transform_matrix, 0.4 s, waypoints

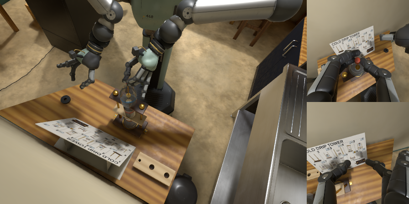R 526 -298 401, 60 -41 -69, -54 -84 3, 36, tips 0 -27 145, 23 99 132, 0 26 146, -23 103 129. L 525 -83 472, 52 -54 -66, -76 -65 -6, 9, tips 0 13 145, 23 -3 143, 0 -14 147, -23 -84 143. Base. Camera 900 13 1039, -46 2 -89, -13 99 9
right matrix: 0.596 -0.539 0.595 0.526 -0.354 -0.841 -0.408 -0.298 0.721 0.033 -0.692 0.401; gripper: 0.036; thumb: 0.000 -0.027 0.145; index: 0.023 0.099 0.132; middle: 0.000 0.026 0.146; ring: -0.023 0.103 0.129
left matrix: 0.400 -0.757 0.516 0.525 -0.531 -0.650 -0.543 -0.083 0.747 -0.057 -0.662 0.472; gripper: 0.009; thumb: 0.000 0.013 0.145; index: 0.023 -0.003 0.143; middle: 0.000 -0.014 0.147; ring: -0.023 -0.084 0.143
base: 0.000 0.000 0.000

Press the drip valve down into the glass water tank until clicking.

right matrix: 0.596 -0.539 0.595 0.526 -0.354 -0.841 -0.409 -0.298 0.721 0.033 -0.692 0.401; index: 0.023 0.103 0.128; ring: -0.023 0.102 0.129
left matrix: 0.396 -0.757 0.520 0.524 -0.532 -0.651 -0.542 -0.084 0.748 -0.062 -0.661 0.461; gripper: 0.000; thumb: 0.000 0.004 0.141; index: 0.023 -0.002 0.144; middle: 0.000 0.000 0.142; ring: -0.023 -0.089 0.140
base: 0.001 0.000 0.001
